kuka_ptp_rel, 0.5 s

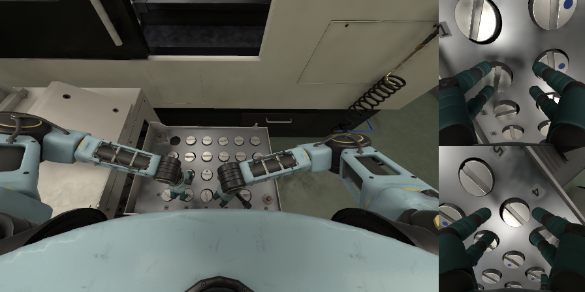R joints 55 26 -104 124 47 -87 -30, 225 -35 87, 0 -1 -100, -70 72 -1, 50, tips 19 -33 131, 19 33 131, -19 33 131, -19 -33 131. L joints 76 46 -127 130 48 -63 -93, 255 149 65, 0 -1 -100, 98 -19 0, 50, tips 19 33 131, 19 -33 131, -19 -33 131, -19 33 131. Torso joints 687. Base. Head 0 62. Camera 118 0 697, 47 0 -88, 0 -100 0

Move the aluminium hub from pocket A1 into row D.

R: PTP_REL {A1 -7.27, A2 -11.00, A3 3.27, A4 -14.16, A5 -3.62, A6 -0.49, A7 17.86}
R: GRIP(50.7)
L: PTP_REL {A1 -10.86, A2 14.65, A3 6.07, A4 1.13, A5 -6.76, A6 0.69, A7 -16.59}
L: GRIP(49.8)
SET_torso({t1 1.1})
